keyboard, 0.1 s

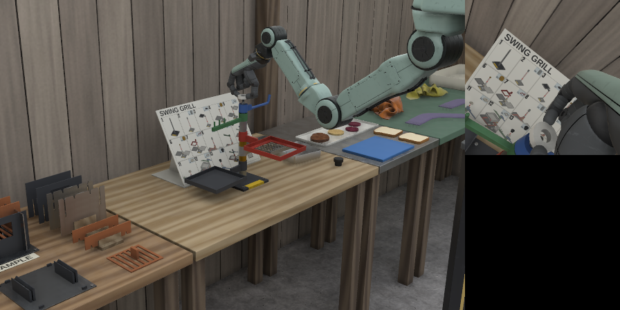R 40 565 2229, 1 100 0, -72 1 69, 19, tips 22 30 129, 23 81 130, 8 54 76, -13 52 68. Base. Camera 887, 0 33 94, 100 0 0

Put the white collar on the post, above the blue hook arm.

> f4 x15
